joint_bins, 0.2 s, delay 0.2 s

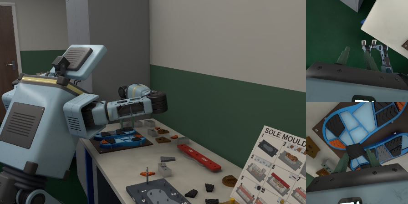R joints 135 55 -94 128 100 -90 34, 405 -223 79, 1 0 -100, -62 78 0, 52. L joints 136 62 -84 134 108 -98 -123, 362 250 124, 0 -1 -100, -28 -96 0, 44. Torso joints 355. Base. Camera -918 -1251 584, 82 53 -21, 54 -84 -1

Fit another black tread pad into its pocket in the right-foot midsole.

124 130 125 133 122 131 124 110 128 128 128 128 128 128 128 101 128 128 128 128
